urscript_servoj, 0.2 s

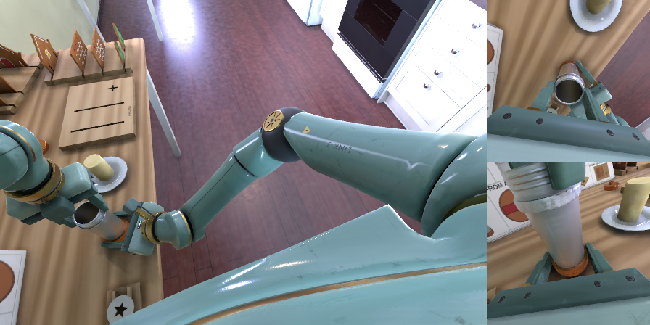R joints 65 -6 -128 77 -28 -41 -49, 373 208 20, 42 82 -39, 89 -45 1, 63. L joints 73 51 -86 120 106 -105 -67, 373 209 134, -1 1 -100, 18 -98 -1, 53. Torso joints 426. Base. Camera 103 -25 589, 49 -20 -85, -37 -93 0
servoj([1.1261, -0.0985, -2.2286, 1.3405, -0.4802, -0.7237, -0.8489]) # right
rq_move(108) # right
servoj([1.2735, 0.8906, -1.5050, 2.0972, 1.8501, -1.8258, -1.1779]) # left
rq_move(132) # left
set_torso([0.426])
set_base([0.000, 0.000, 0.0000])

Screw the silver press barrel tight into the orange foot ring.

servoj([1.1246, -0.0979, -2.2270, 1.3408, -0.4871, -0.7233, -0.8457]) # right
rq_move(127) # right
servoj([1.2344, 0.8938, -1.4612, 2.1014, 1.8425, -1.8428, -1.6566]) # left
rq_move(153) # left
set_base([0.000, 0.000, -0.0003])
